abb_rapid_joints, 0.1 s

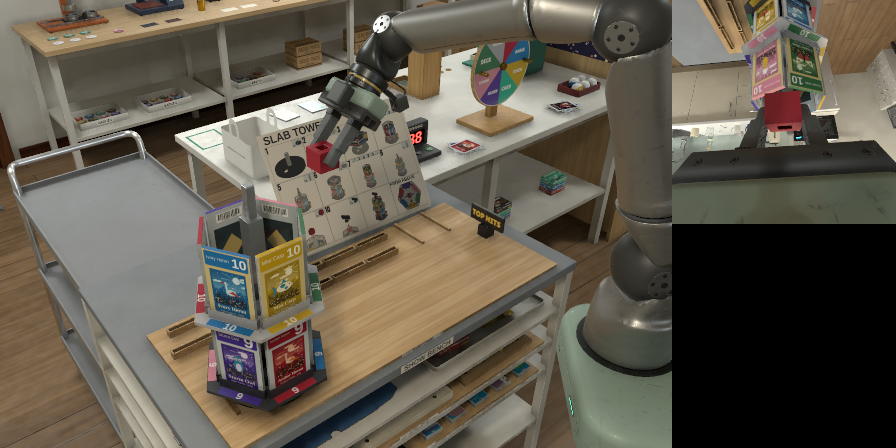R joints -9 11 -35 98 50 67 91, 564 -60 1273, 47 47 -75, -71 70 0, 38. Torso joints 587. Base. Camera 389 890 1741, 14 -84 -53, -99 -15 -2
MoveAbsJ [-8.9,10.6,-34.9,97.8,50.2,66.5,91.3], vmax, fine, tool0;
g_MoveTo 38.1;
Set_torso [586.8];
Set_base [0.0,0.0,0.0];

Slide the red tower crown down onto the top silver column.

MoveAbsJ [-11.4,13.0,-33.2,91.2,49.9,66.5,98.0], vmax, fine, tool0;
g_MoveTo 28.2;
